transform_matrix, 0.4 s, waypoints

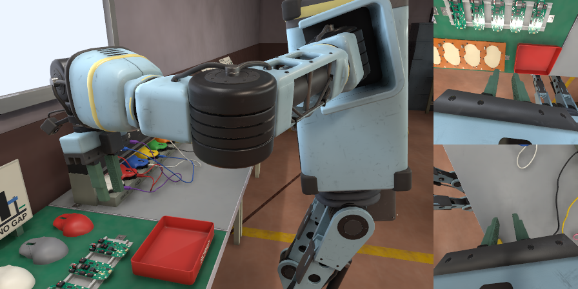R 342 -357 100, 10 42 -90, 97 -23 0, 30. L 405 443 247, -14 2 -99, -17 -99 0, 28. Base. Camera 80 890 526, 24 -91 -35, -97 -25 -1
right matrix: 0.205 0.974 0.098 0.342 0.881 -0.227 0.415 -0.357 0.427 0.001 -0.904 0.100; gripper: 0.030
left matrix: 0.975 -0.168 -0.144 0.405 -0.167 -0.986 0.021 0.443 -0.145 0.004 -0.989 0.247; gripper: 0.028
base: 0.000 0.000 0.000

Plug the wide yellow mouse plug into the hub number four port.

right matrix: -0.034 0.999 -0.013 0.285 0.907 0.037 0.420 -0.424 0.420 0.002 -0.907 0.066
left matrix: 0.975 -0.168 -0.145 0.406 -0.167 -0.986 0.021 0.443 -0.146 0.003 -0.989 0.247
